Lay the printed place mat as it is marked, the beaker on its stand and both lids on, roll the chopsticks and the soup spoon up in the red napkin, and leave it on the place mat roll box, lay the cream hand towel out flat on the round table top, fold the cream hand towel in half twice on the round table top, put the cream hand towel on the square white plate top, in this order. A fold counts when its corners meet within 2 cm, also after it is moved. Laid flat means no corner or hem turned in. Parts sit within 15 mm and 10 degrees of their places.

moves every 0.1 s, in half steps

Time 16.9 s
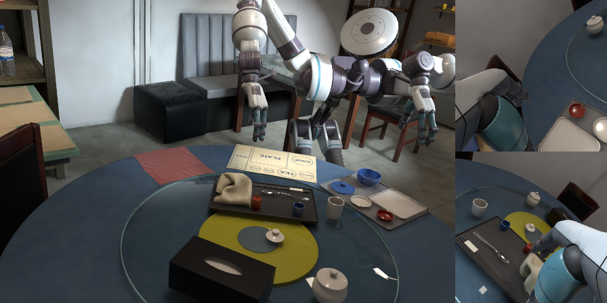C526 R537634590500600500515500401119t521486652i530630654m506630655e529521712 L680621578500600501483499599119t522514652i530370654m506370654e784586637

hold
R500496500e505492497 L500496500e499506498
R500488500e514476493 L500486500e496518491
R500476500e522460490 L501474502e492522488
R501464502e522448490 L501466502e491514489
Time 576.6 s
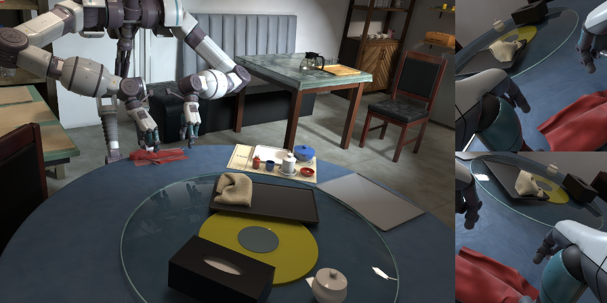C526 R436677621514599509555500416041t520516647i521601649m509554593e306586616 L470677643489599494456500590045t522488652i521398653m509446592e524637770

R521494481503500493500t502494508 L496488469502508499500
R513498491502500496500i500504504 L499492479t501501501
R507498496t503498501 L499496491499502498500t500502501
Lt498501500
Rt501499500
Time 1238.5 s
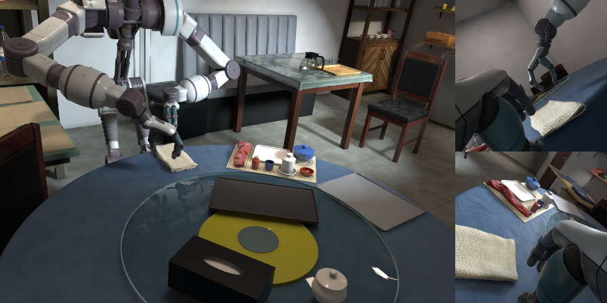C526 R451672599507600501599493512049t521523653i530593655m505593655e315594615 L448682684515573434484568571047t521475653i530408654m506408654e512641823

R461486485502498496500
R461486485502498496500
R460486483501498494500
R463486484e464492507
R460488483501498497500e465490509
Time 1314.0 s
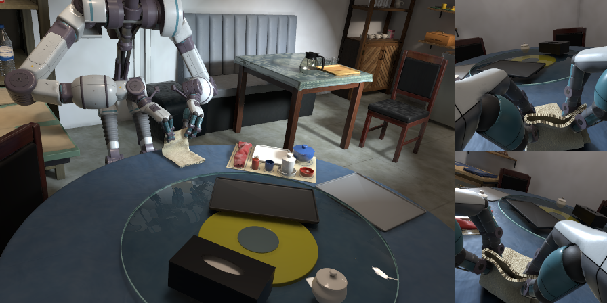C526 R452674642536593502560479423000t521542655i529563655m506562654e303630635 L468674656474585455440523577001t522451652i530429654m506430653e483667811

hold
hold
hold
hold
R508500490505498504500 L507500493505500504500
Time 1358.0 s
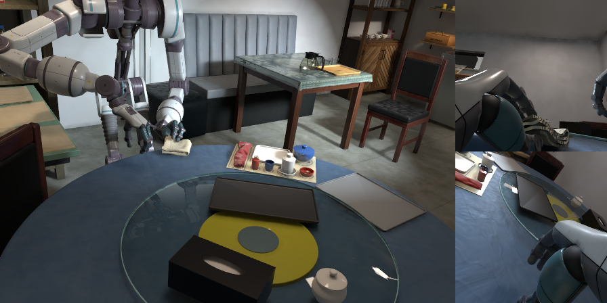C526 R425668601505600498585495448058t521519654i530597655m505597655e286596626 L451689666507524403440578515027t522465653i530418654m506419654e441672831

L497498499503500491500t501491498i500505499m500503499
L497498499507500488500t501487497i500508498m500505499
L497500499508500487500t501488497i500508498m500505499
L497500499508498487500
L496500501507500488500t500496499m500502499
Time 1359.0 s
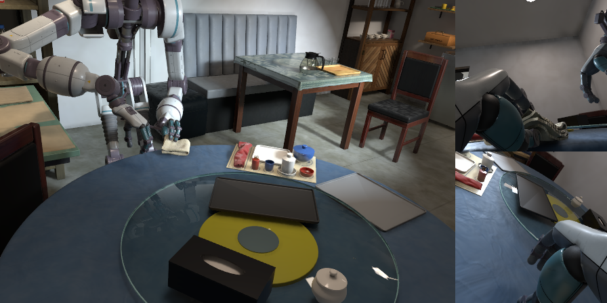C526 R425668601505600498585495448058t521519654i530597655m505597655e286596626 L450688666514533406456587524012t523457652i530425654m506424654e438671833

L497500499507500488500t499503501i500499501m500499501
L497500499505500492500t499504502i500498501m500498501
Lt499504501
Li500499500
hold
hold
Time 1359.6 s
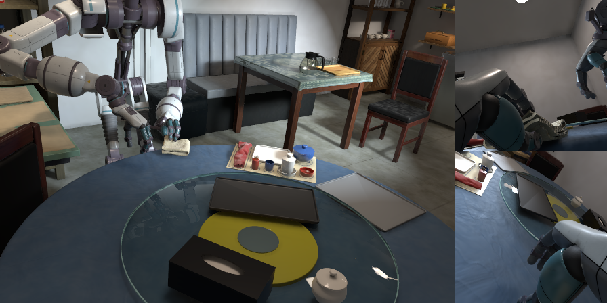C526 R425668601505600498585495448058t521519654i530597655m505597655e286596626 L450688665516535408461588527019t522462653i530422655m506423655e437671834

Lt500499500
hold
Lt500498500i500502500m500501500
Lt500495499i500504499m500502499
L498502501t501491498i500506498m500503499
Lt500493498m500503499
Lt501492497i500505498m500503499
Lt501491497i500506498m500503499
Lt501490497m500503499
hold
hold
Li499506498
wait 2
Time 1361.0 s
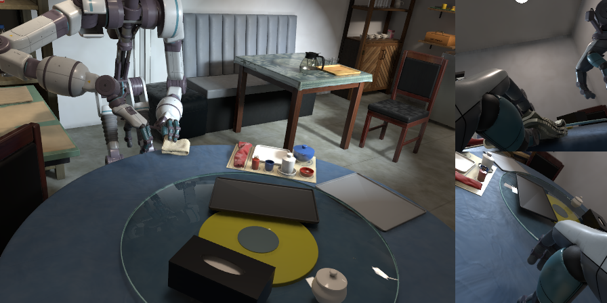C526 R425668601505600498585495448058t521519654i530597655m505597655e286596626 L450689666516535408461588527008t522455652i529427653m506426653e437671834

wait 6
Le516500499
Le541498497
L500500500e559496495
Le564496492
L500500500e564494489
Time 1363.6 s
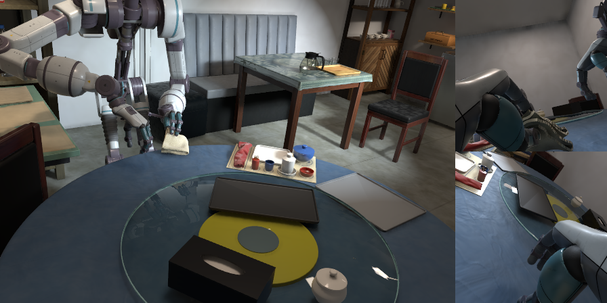C526 R425668601505600498585495448058t521519654i530597655m505597655e286596626 L451679664511548413457582539008t522455652i529427653m506427653e440670835

L507482496504500507500e443506497
L507484496504500507500m500502499e453506495
L508480495504500507500e480504494
L508484495505500504500
L507482496505500504500
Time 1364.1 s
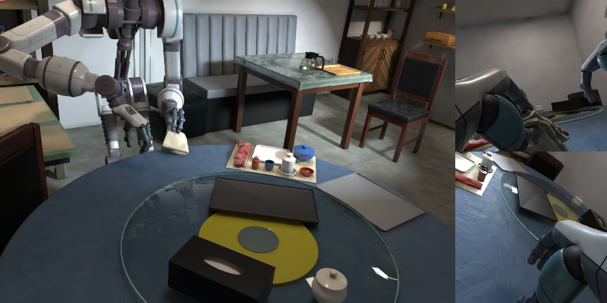C526 R425667601505600498585495448058t521519654i530597655m505597655e286596626 L453674662508552415453578543008t522455652i529427653m506427653e432671834

L504488495505500504500e528500496
L502490496e524500496
L501494497501500502500e515500497
Le510500501
hold
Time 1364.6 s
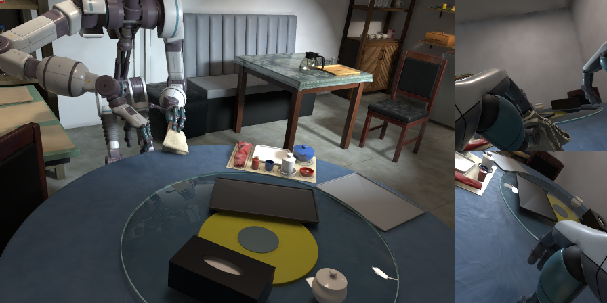C526 R425668601505600498585495448058t521519654i530597655m505597655e286596626 L454672662507554416452576544008t522455652i529427653m506427653e438671833

hold
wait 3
L500498500501500502500
L502496499
L505490497
L507486493
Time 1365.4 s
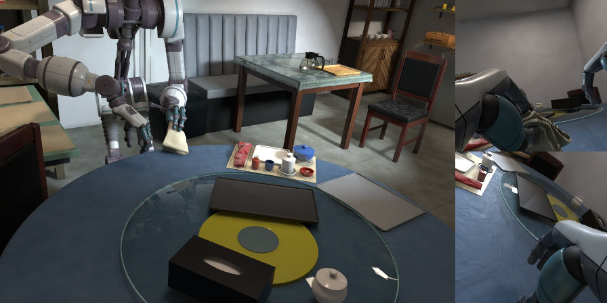C526 R425668601505600498585495448058t521519654i530597655m505597655e286596626 L454672662506554416451575545008t522455652i529427653m506427653e440671833

L509482492501500502500
L509480492
L509478492502500503500
L509478492
L509480492503500501500
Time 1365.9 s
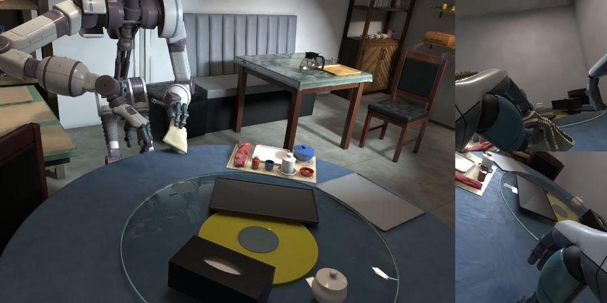C526 R425668601505600498585495448058t521519654i530597655m505597655e286596626 L456667659505555417450574546008t522455652i529427653m506427653e450671830

L511478491503500501500
L511478491e533500485
L511480491502500503500e529500486
L512480492
L517476494
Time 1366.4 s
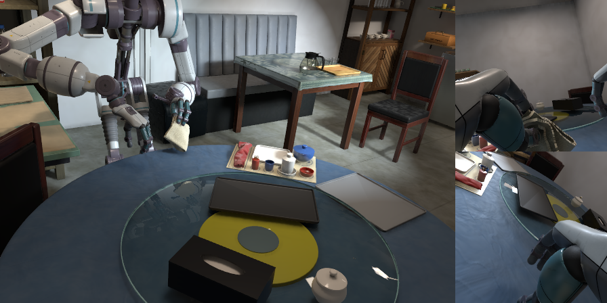C526 R425668601504600498585495448058t521519654i530597655m505597655e286596626 L459662657505557418449572547008t522455652i529427653m506427653e459671827

L520478494500502500500
L520478494
L522478493500504500500
L523478495
L524478496500502500500
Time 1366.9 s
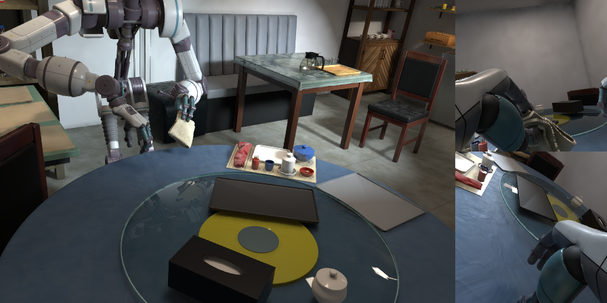C526 R425668601505600498585495448058t521519654i530597655m505597655e286596626 L464656656503557418450572548008t522455652i529427653m506427653e470668824

L523478495500502500500
L523478495
L523478495500502500500
L523478495500504500500e534486494
L526482495e534484497
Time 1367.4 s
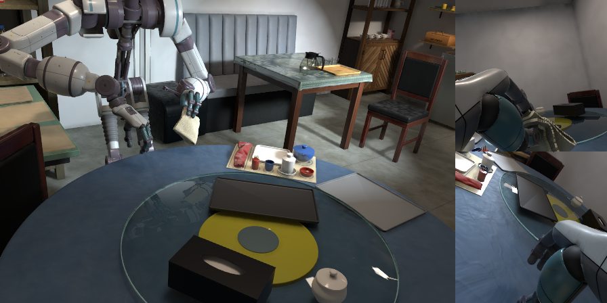C526 R425668601505600498585495448058t521519654i530597655m505597655e286596626 L470651654501557418451572549008t522455652i529427653m506427653e480665822

L528486499500504500500
L530486502
L533490503500504500500
L533492503500504500500
L534494504500504500500
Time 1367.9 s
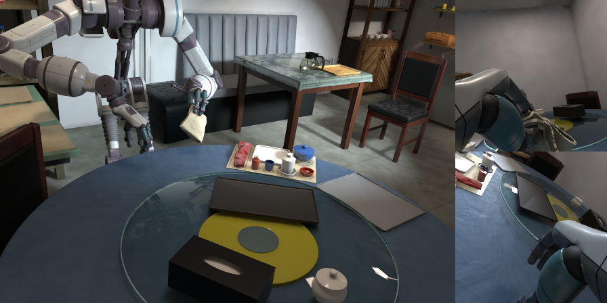C526 R425668601505600498585495448058t521519654i530597655m505597655e286596626 L478648655498557418452572551008t522455652i529427653m506427653e490659823

L534492504500504500500
L534492504500506500500t501490497e544466509
L533492503e553458508
L531494504500504500500e552456507
L525494502500504500500e542460506
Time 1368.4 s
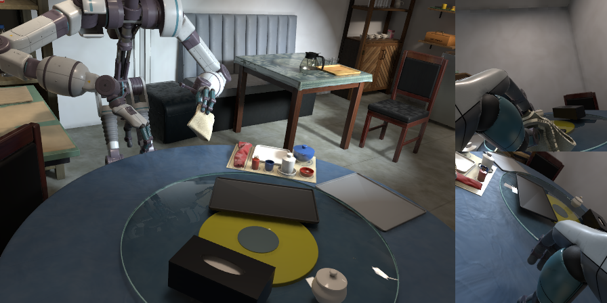C526 R425667601505600498585495448058t521519654i530597655m505597655e286596626 L486645656495557418454572553008t522455652i529427653m506427653e501649825

L518498502i500506499e532470505
L510496501e524478501
L506498501e514488500
Li500507498m500503500e507494500
hold
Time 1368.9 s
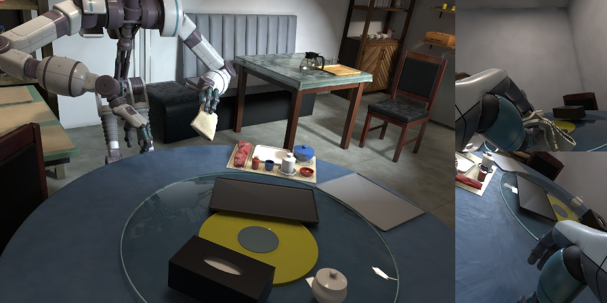C526 R425668601505600498585495448058t521519654i530597655m505597655e286596626 L489645656494557418455572553008t522456652i529428654m505427653e507645826

Lt501489497
hold
Li500507498
Lt501488497m501503499
hold
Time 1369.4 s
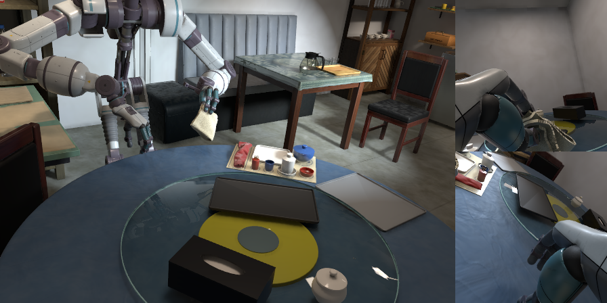C526 R425668601505600498585495448058t521519654i530597655m505597655e286596626 L488645656494557418455572553007t522456653i529428654m506428654e507644826

Lt501488496
Lt501488496i500508498
hold
hold
Li500508497m500504499
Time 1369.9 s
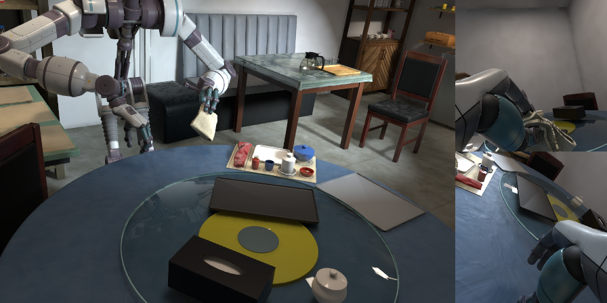C526 R425668601505600498585495448058t521519654i530597655m505597655e286596626 L488645656494557418455572553007t522456653i530429654m506428654e507644826

Lt501487496
hold
hold
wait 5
L506500501
L511500502
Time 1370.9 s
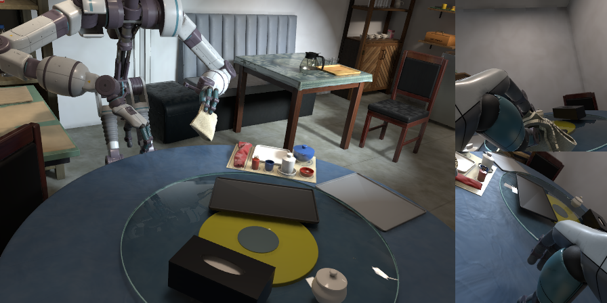C526 R425668601505600498585495448058t521519654i530597655m505597655e286596626 L489645656494557418455572553007t522456653i530429654m506429654e507644826

L520500506
L530500509
L539498513
L546500515
L551500517500498500500
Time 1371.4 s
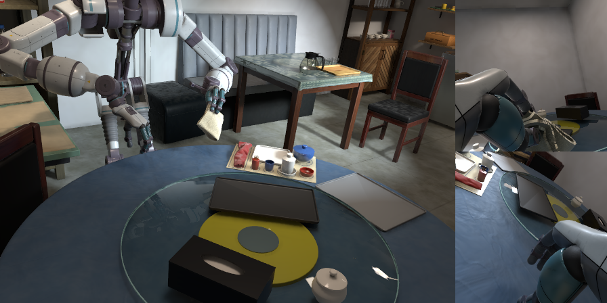C526 R425668601505600498585495448058t521519654i530597655m505597655e286596626 L497645659494557418455572553007t522456653i530429654m506429654e509639830

L553500516
L550498515e516468518
L552498514500498500500e516468518
L552500514
L551500517500498500500
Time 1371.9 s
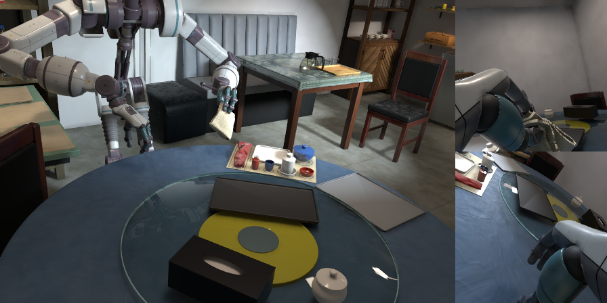C526 R425668601505600498585495448058t521519654i530597655m505597655e286596626 L510644662495557418454572553007t522456653i530429654m506429654e512632834

L551500517
L550498515499498498500
L550500515
L550500515500498500500
L551498517e499492513
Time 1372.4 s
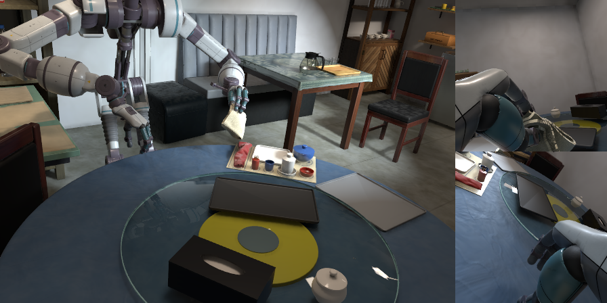C526 R425668601505600498585495448058t521519654i530597655m505597655e286596626 L523644666496557418454572552007t522456653i530429654m506429654e512629839

L553498516502498499500e498494511
L550500515e502490511
L551498512500498500500e507484507
L550502508e507490503
L547500503500498500500
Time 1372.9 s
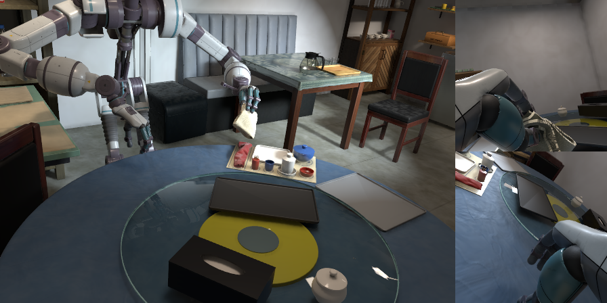C526 R425668601505600498585495448058t521519654i530597655m505597655e286596626 L535644669497557418453572552007t522456653i530429654m506429654e513627841

L543502496
L541502490500498500500
L540504484500496500500
L538504482
L537504480
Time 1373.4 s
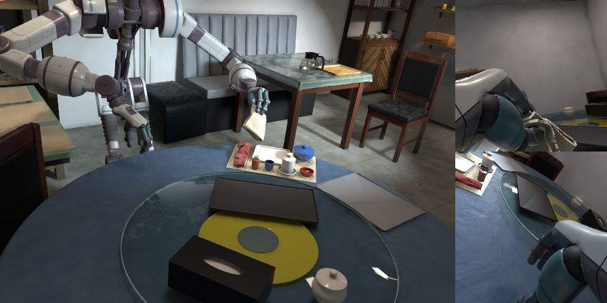C526 R425668601504600498585495448058t521519654i530597655m505597655e286596626 L547645667498557418452572551007t522456653i530429654m506429654e515627837

L537506480500498500500
L538504482
L537504483500498500500
L537504483
L536506481500498500500
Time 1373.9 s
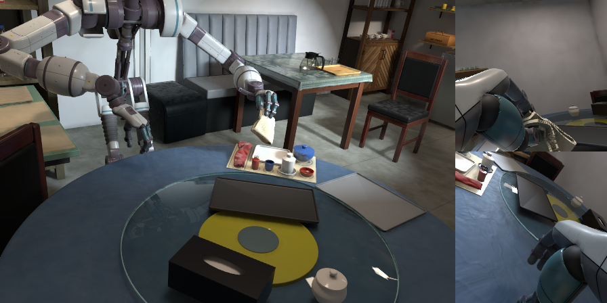C526 R425668601504600498585495448058t521519654i530597655m505597655e286596625 L556646662499557418452572550007t522456653i530429654m506429654e518629830

L533508481
L530510480500498500500
L525512484
L518516484
L516518485
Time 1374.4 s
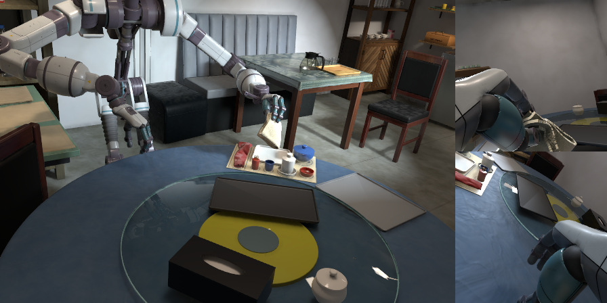C526 R425668601504600498585495448058t521519654i530597655m505597655e286596625 L564649658500557418451572550007t522456653i530429654m506429654e519632824

L515520483
L515518483
L513520484
L513520484
L513520484
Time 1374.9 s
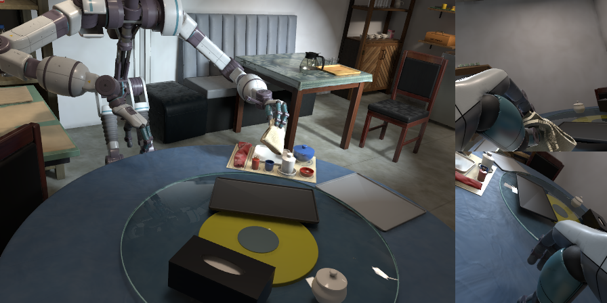C526 R425668601504600498585495448058t521519654i530597655m505597655e286596625 L567654654500557418451572550007t522456653i530429654m506429654e517638818

L512520482
L513518484
L510518486
L510514489
L507508493
